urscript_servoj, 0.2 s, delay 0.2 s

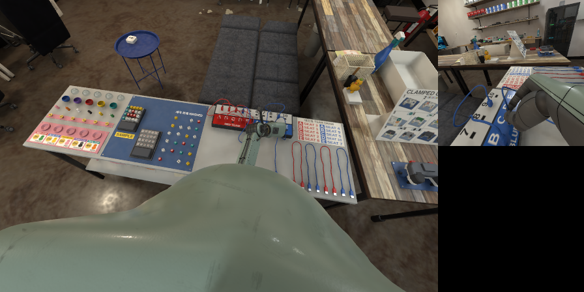R joints 6 15 73 -43 -50 113, 731 -163 81, 66 3 -75, 5 -100 1, 0, tips 20 47 147, 22 66 149, 8 53 82, -13 49 73. Torso joints 690. Base. Camera 93 14 921, 45 11 -88, 23 -97 0
servoj([0.1005, 0.2608, 1.2667, -0.7421, -0.8742, 1.9664])
rq_move(255)
set_thumb([0.020, 0.047, 0.147])
set_index([0.022, 0.066, 0.149])
set_middle([0.008, 0.053, 0.082])
set_ring([-0.013, 0.049, 0.073])
set_torso([0.690])
set_base([0.000, 0.000, 0.0000])

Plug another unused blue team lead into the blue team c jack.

servoj([0.1013, 0.2676, 1.2261, -0.7607, -0.8500, 1.9945])
set_thumb([0.022, 0.070, 0.138])
set_index([0.026, 0.044, 0.140])
set_middle([0.008, 0.053, 0.077])
set_ring([-0.013, 0.051, 0.068])
set_base([0.000, 0.000, 0.0005])
